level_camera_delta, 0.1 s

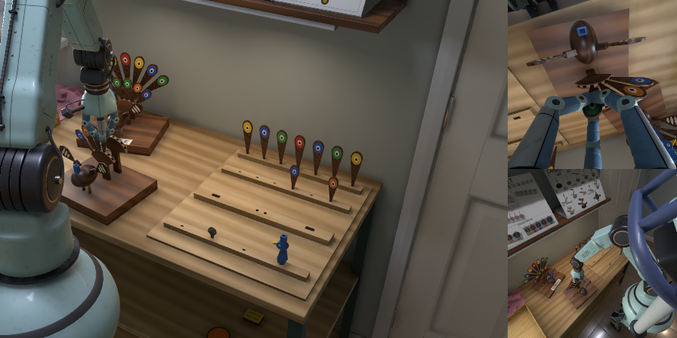R -380 745 1247, -6 99 12, -28 -13 95, 0, tips 0 -7 144, 7 0 143, -7 6 146. Base. Camera 919, 2 56 83, 100 -3 0

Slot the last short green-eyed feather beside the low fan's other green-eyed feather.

R500500500500500500500t500505497i493497496m508495495 B500500500
